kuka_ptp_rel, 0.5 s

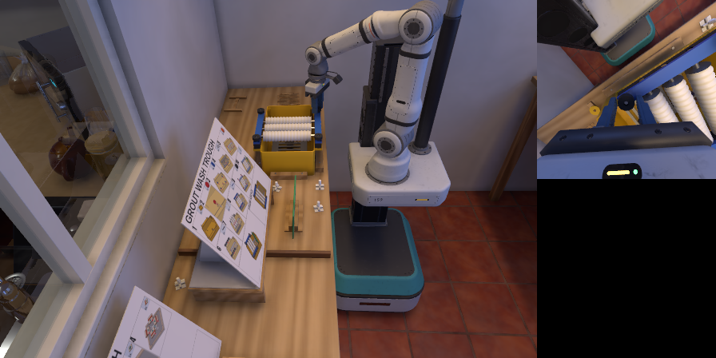R joints 124 -8 129 0 59 -4, -115 -263 169, 0 1 -100, 87 -50 0, 34. Torso joints 360. Base. Camera 1164 -298 964, -73 -11 -67, -8 99 -8

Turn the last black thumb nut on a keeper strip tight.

PTP_REL {A1 0.21, A2 0.02, A3 -0.05, A4 0.34, A5 0.13, A6 -58.51}
